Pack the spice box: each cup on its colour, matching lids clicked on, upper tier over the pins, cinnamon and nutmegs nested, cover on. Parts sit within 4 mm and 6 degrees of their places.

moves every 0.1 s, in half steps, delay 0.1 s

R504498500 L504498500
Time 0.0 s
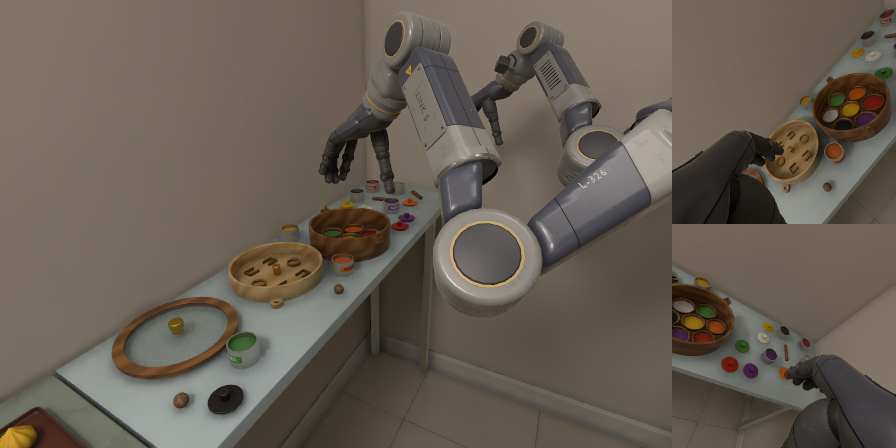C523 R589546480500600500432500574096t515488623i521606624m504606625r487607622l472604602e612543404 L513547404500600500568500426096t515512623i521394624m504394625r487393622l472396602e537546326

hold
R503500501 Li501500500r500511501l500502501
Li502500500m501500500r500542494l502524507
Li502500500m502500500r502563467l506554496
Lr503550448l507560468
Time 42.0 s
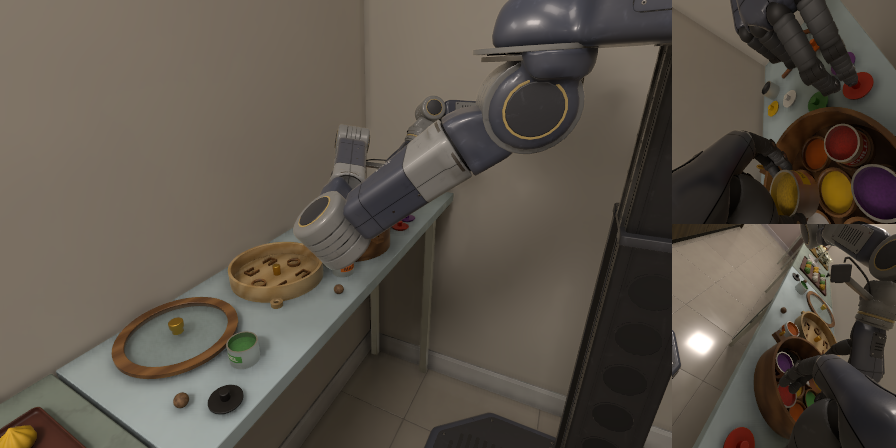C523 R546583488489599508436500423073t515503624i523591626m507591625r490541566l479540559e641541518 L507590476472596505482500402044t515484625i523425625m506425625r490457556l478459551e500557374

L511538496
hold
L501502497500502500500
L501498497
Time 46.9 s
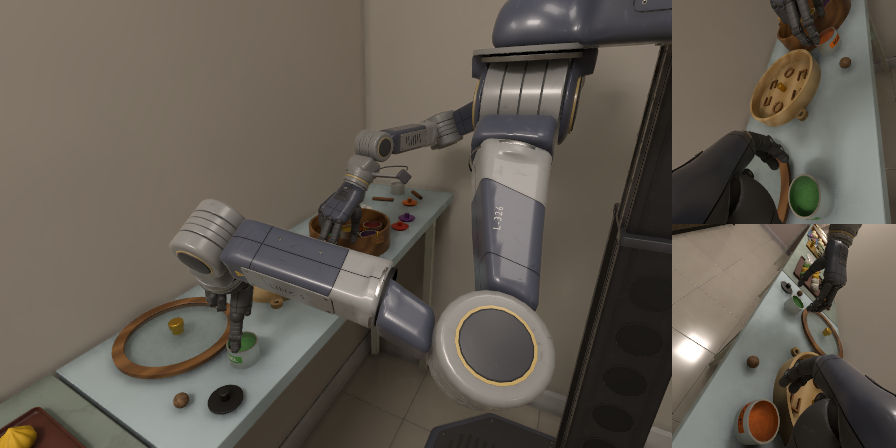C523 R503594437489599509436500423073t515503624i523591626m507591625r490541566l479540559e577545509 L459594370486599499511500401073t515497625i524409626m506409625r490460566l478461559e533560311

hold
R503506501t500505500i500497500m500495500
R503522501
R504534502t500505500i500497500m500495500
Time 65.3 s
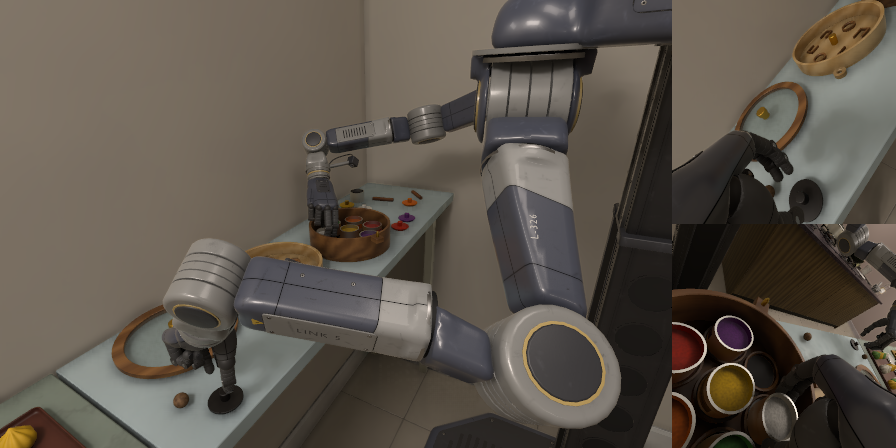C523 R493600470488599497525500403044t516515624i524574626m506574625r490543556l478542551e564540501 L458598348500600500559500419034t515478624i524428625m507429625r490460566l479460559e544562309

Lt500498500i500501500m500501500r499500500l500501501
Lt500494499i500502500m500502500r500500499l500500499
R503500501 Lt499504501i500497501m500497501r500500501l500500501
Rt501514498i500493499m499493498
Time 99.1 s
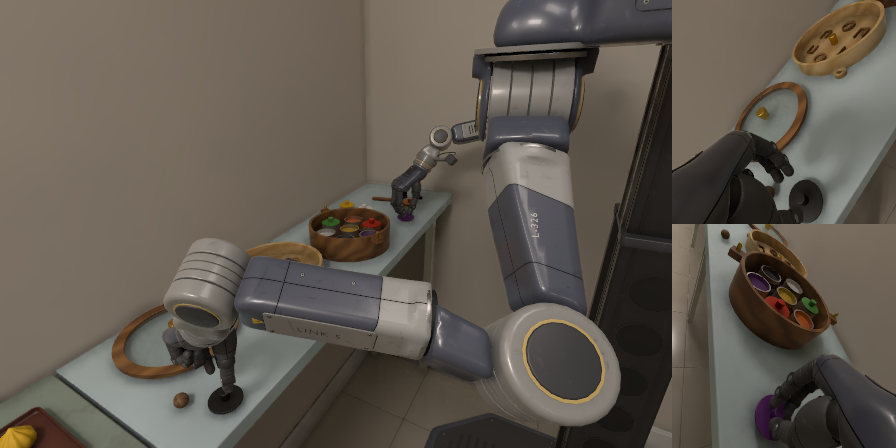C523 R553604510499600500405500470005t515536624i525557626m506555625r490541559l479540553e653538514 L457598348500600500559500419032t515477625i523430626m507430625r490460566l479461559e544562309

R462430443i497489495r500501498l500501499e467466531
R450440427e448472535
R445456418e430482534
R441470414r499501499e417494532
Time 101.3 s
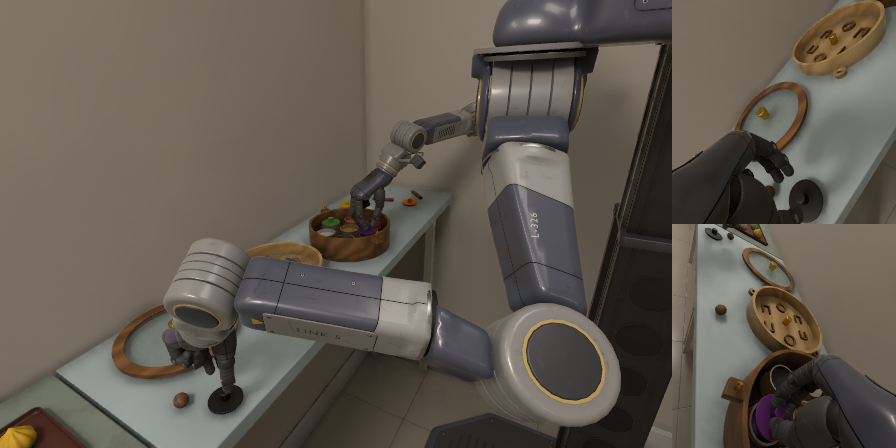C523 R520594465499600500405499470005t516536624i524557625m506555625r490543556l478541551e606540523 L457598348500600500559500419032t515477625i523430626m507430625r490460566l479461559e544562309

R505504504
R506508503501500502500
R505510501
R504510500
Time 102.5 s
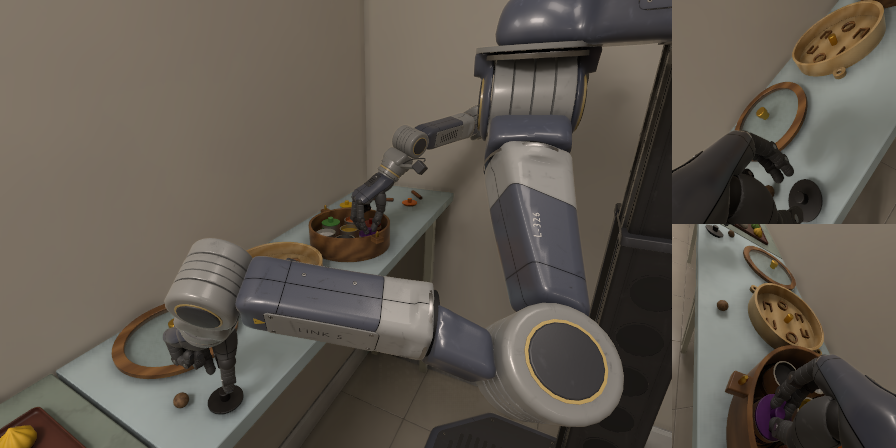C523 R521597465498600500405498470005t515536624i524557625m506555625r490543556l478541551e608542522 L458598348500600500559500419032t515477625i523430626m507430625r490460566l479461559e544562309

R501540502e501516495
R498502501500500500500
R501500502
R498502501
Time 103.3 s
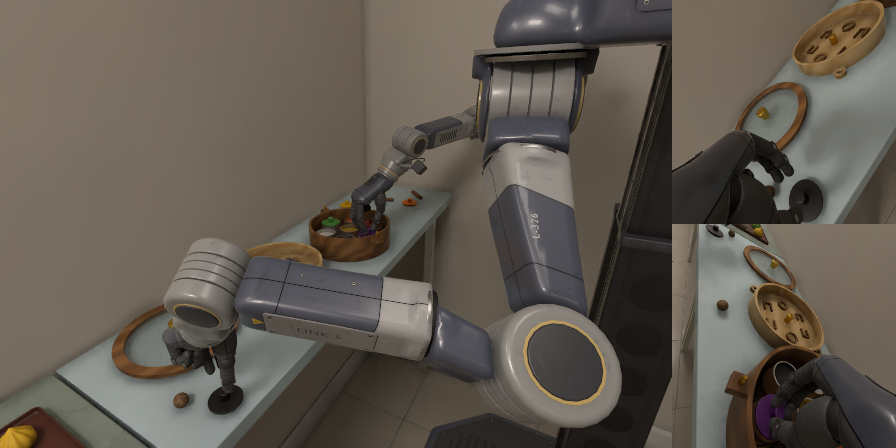C523 R521597465498600500405498470005t516537624i524558626m506555625r490543556l478541551e608542522 L458598348500600500559500419032t515477625i523430626m507430625r490460566l479461559e544562309

Rt500505499i500498499m500498499
Rt500499500i500501500m500501500
Rt500497500i499502500m500502500
Rt500496500i499503500m500503500
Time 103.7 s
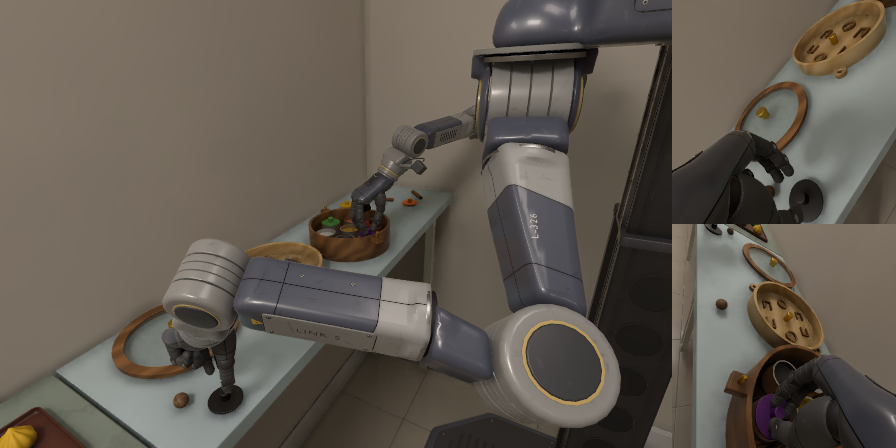C523 R521597466498600501404499470007t516536624i524560626m506557626r490543556l478541551e608542522 L457598348500600500559500419032t515477625i523430626m507430625r490460566l479461559e544562309

R504496502t500495500i499504500m500505500r500500501
R503480517t499486500i500512500m500514500r500498503l500499504
R503464537t499489500i500512499m500514499r500498506l500499503
R505464569499506503500t500494500i500506500m500508500r500499504l501498506
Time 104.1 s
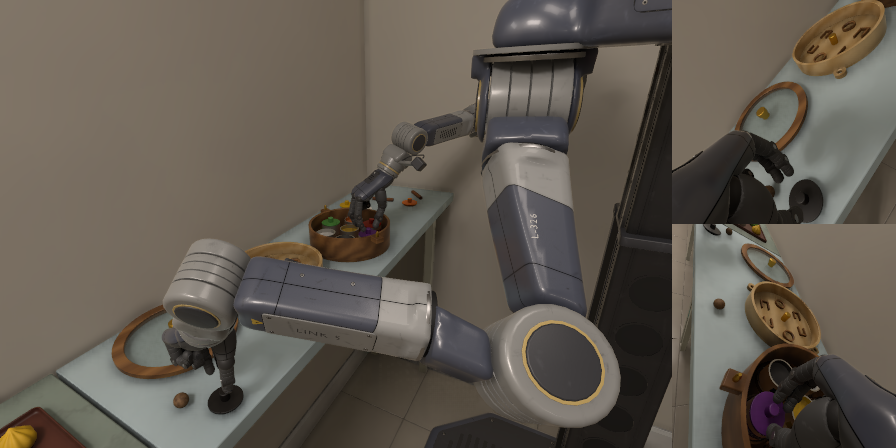C523 R521594468499600501404499470026t515526624i524569626m506567625r490541558l478541553e608541523 L457598348500600500559500419032t515477625i523430626m507430625r490460566l479461559e544562309

R507474595498512504500t500499500i500499500m500501500l501499504
R507486612498514504500i500498500r500500502l501499504e561476506
R506492614499516505500r500500502e557480502
R506498614499518505500r500500502e547488498
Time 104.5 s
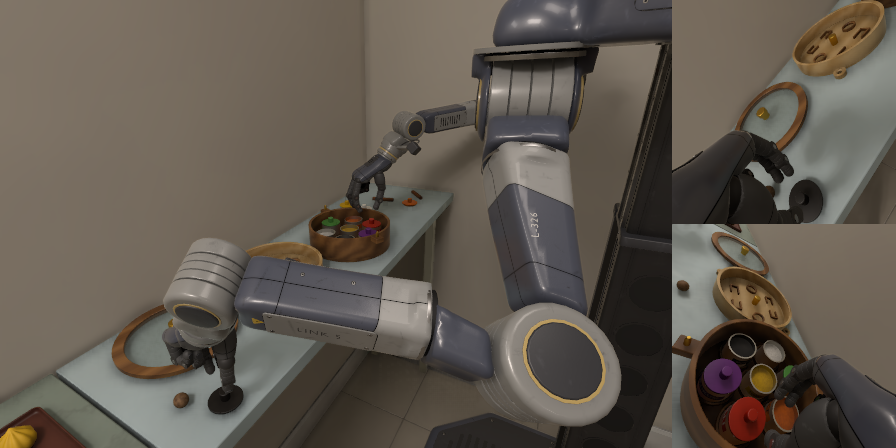C523 R522589486497600500403497477033t515523624i524571625m506571625r490541562l479539558e619535525 L458598348500600500559500419032t515477625i523430626m507430625r490460566l479461559e544562309

R505504613499518505500r500500502e539498496
R507506612499516505500r500500502e531504494
R506510610499516505500r500500502e524510493
R506516610500516504500e515512494
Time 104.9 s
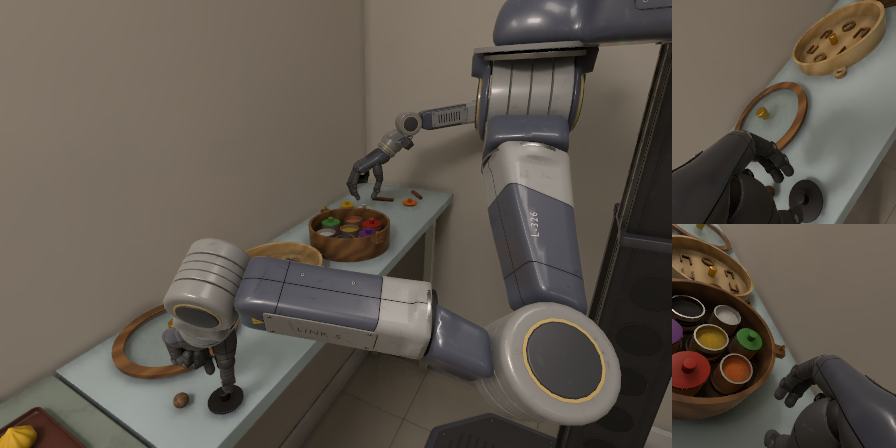C523 R523590514492600499401492491032t515523624i524571625m506570625r490541565l479539559e629533524 L457598348500600500559500419032t515477625i523430626m507430625r490460566l479461559e544561309

R505522604500516504500
R504530579
R505534548501504502500 L502500499
R503522521
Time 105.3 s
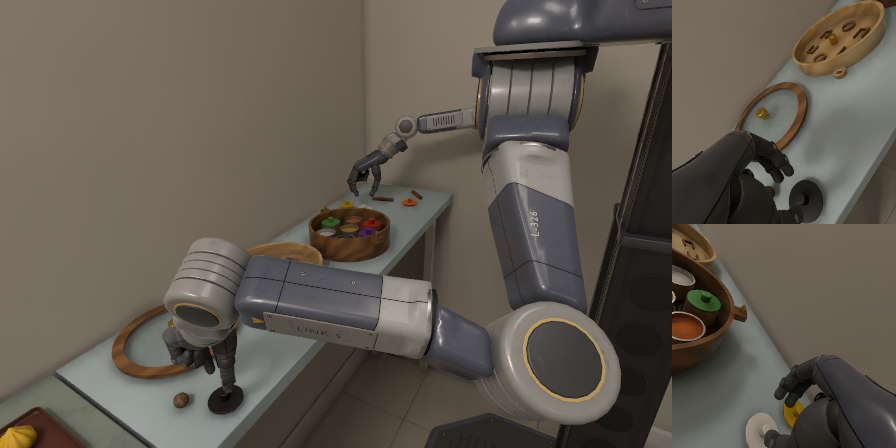C523 R523596533490599500401490500032t515523624i524571625m506570625r490541566l479539559e631538523 L458598348500600500559500419032t515477625i523430626m507430625r490460566l479461559e544561309

R501508506
hold
hold
hold
hold
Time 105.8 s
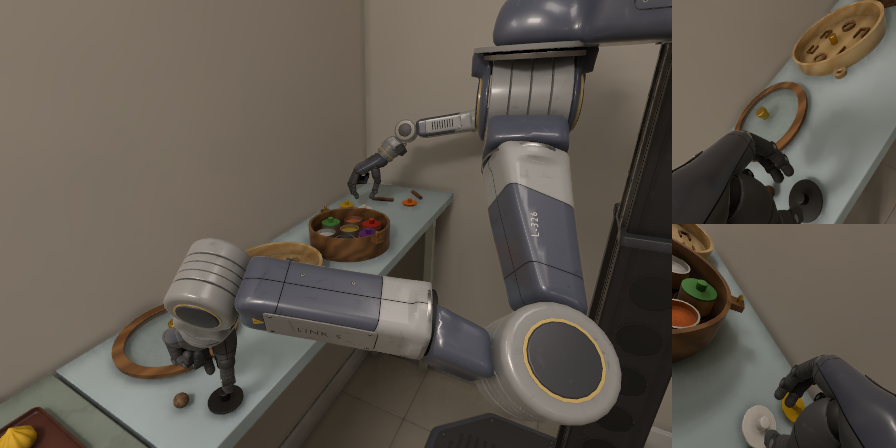C523 R523598535489599500401489501032t515523624i524571625m506570625r490541566l479539559e630540522 L458598348500600500559500419032t515477625i523430626m507430625r490460566l479461559e544562309

R502498499
hold
R501498497
hold
R502498499
hold
R502506499t500505500i500495500m501495500
R502520499
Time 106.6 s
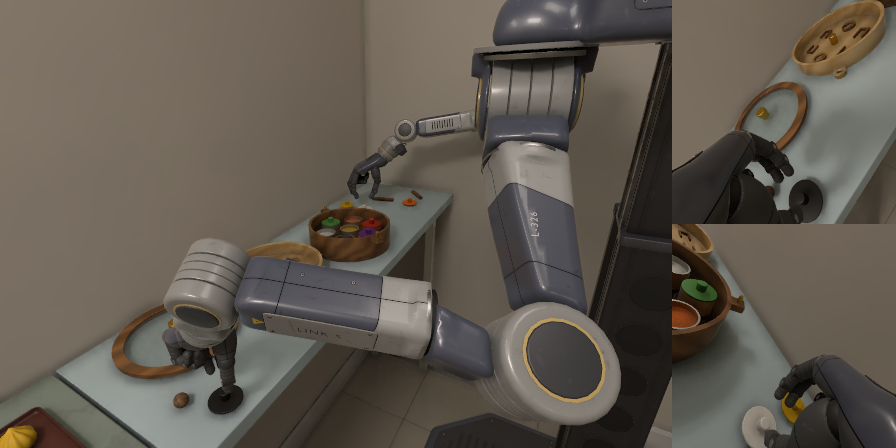C523 R523598535489599500401489501032t515523624i524571625m506570625r490541566l479539559e630540522 L458598348500600500559500419032t515477625i523430626m507430625r490460566l479461559e544562309

R502530499i500495500m500495500
R502532499t500504500i500495500m500495500e495514496
R502526499t500504500i500495500m500495500e496508498
R502516499t500504500i500495500m500495500
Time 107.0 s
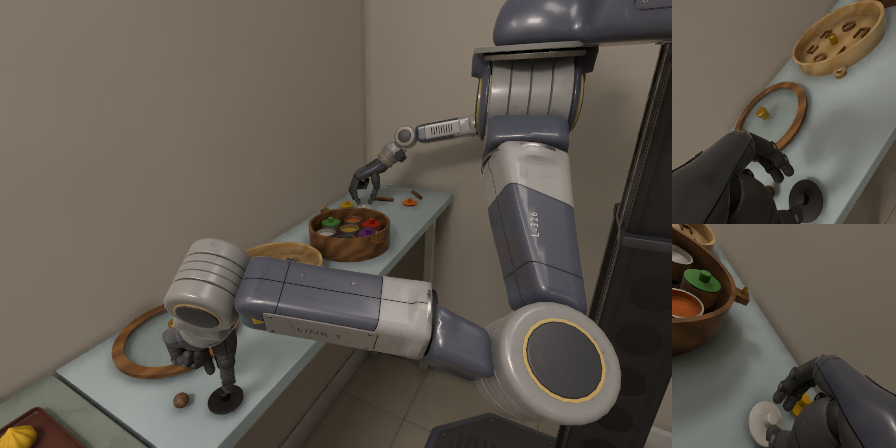C523 R523603535489599500401489501021t515528624i524565625m506564625r490541566l479539559e629542521 L458598348500600500559500419032t515477625i523430626m507430625r490460566l479461559e544562309

R502506499t500504500i500495500m500495500
Rt500504500i500495500m500495500
Rt500504500i500495500m500495500
Rt500499500i500495500m500499500
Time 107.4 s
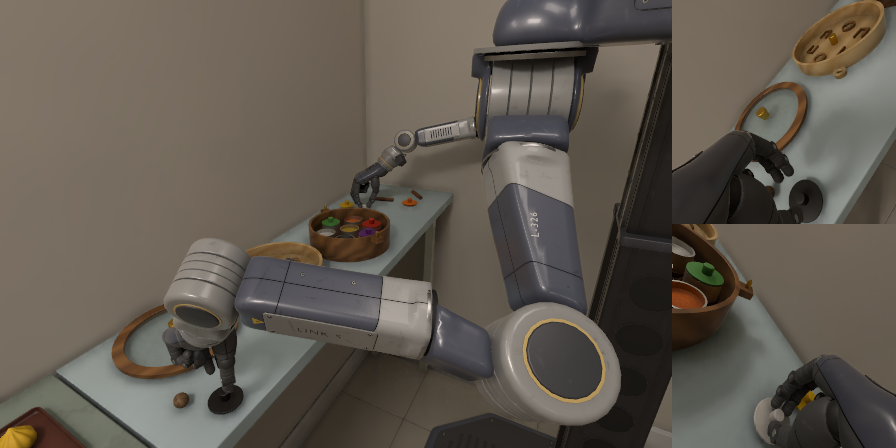C523 R523606535489599500401489501010t515533624i524558626m506558625r490541566l479539559e629543521 L458598348500600500559500419032t515477625i523430626m507430625r490460566l479461559e544562309

Rt500505499i499498499m500498499
Rt501514495i499495497m499494496r500500498l500501498
Rt502520493i498493497m499492496r500500497l501500497
Rt502515495i499494498m499494497l501500497
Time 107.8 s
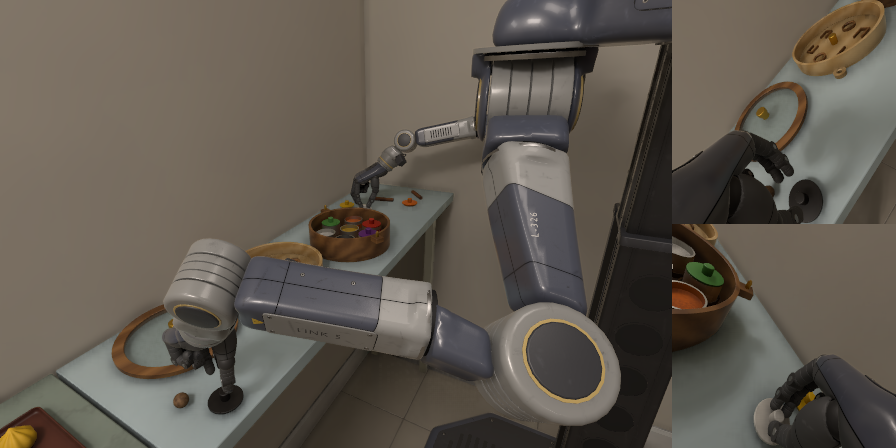C523 R523606535489599500401489501009t515533625i524556626m507557625r490541566l479539559e629543521 L457598348500600500559500419032t515477625i523430626m507430625r490460566l479461559e544562309

Rt501514495i498493497m500493497r500500497l501500498
Rt501514495i498492497r500500497l500500498
Rt501515495m500492497l500500498
Rr500500497l500500498
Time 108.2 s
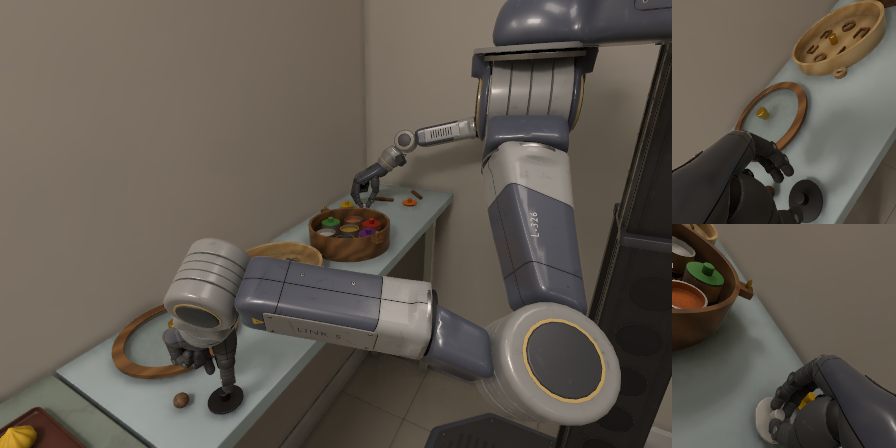C523 R523606535489599500401489501006t515535624i523556625m506556625r490540561l479539555e629543521 L458598348500600500559500419032t515477625i523430626m507430625r490460566l479461559e544562309

R501486497t501516495l500501498
R499462491i499492497m499492496r500501497l500501498
R491442473t501517494l500501498
R477432449i498491497r500501498e485458518
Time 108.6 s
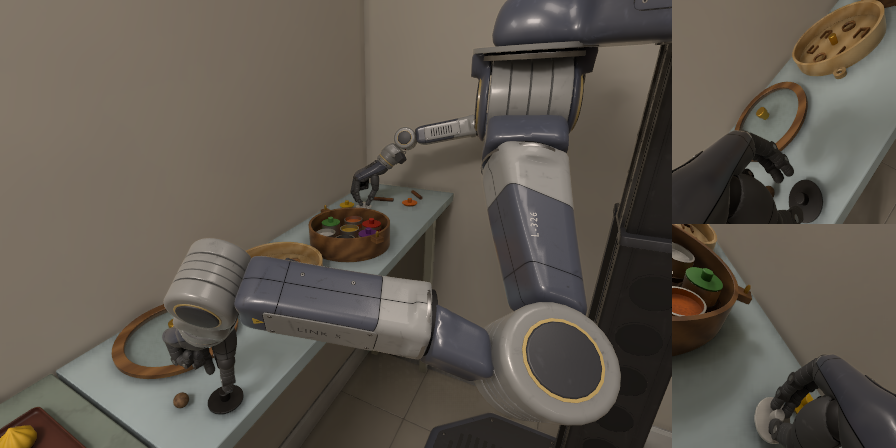C523 R523602534489599500401489501006t515535624i524556625m506556625r490541558l478540553e629542521 L458598348500600500559500419032t515477625i523430626m507430625r490460566l479461559e544562309

R466436425t501517494m500491496r500501499l500501499e474456520
R460450412t502518494e462468515
R457464407t502518493i498491496r499501499e453482511
R456472405r499501499e444492507
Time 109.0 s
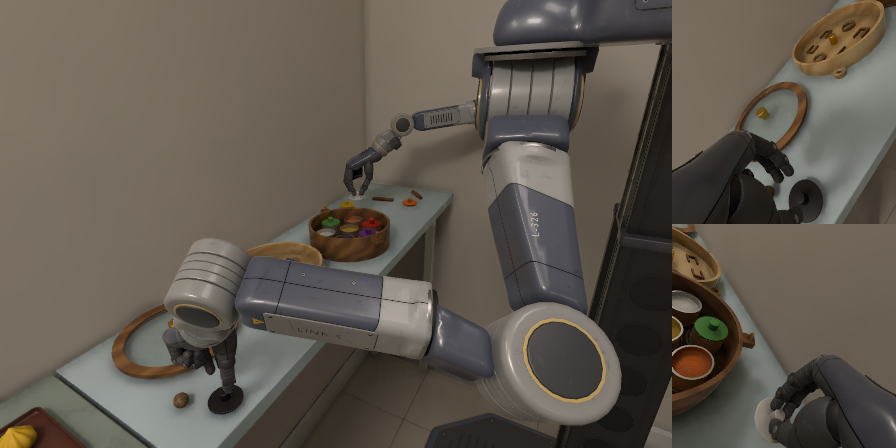C523 R516589519489599501401489501006t515535624i523556625m506556625r490542557l478541551e625533525 L458598348500600500559500419032t515477625i523430626m507430625r490460566l479461559e544561309

R457480402t501519493i498490496m500491495e437500502
R456484401m500490495e429504497
R456490401t501520493e423510492
R456494401e418512486
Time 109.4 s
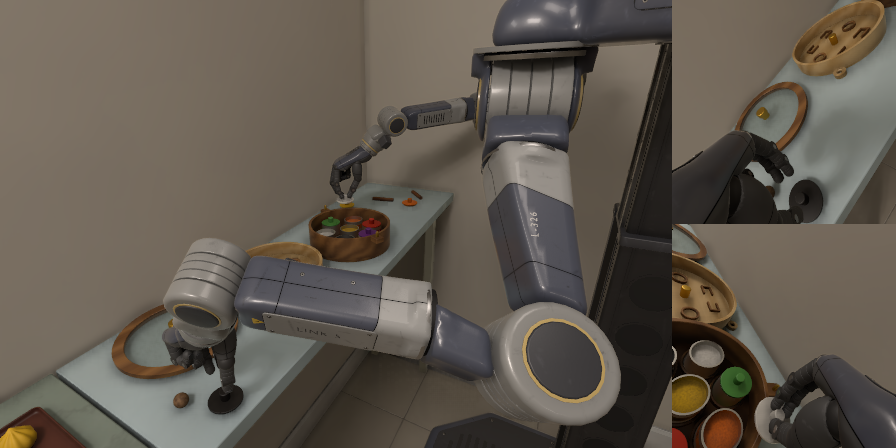C523 R506585499489599501401489501006t515535624i523556625m507556625r489543556l478541551e611533526 L457598348500600500559500419032t515477625i523430626m507430625r490460566l479461559e544561309

R455504403498500501500e418520478
R457520407e420528470
R468534426e438530469
R483542455e464528475
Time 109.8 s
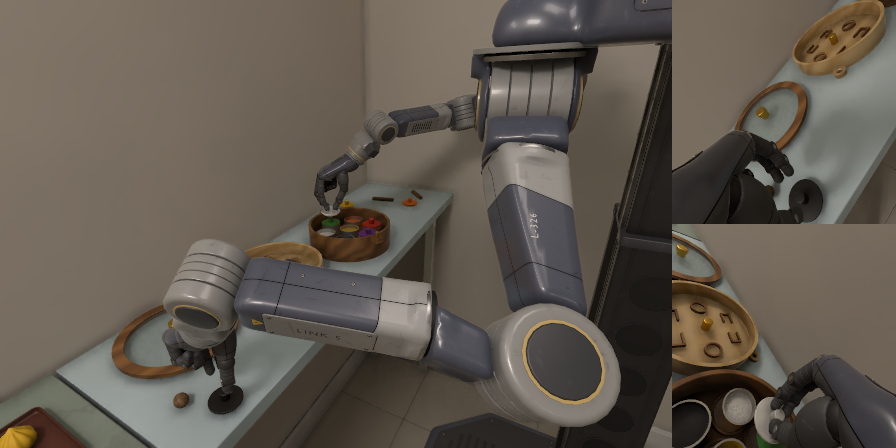C523 R496586477489599500401489501006t515535624i523556625m507556625r489543556l478541551e593537521 L457598348500600500559500419032t515477625i523430626m507430625r490460566l479461559e544562309

R493536481
R501518495
hold
R503498501
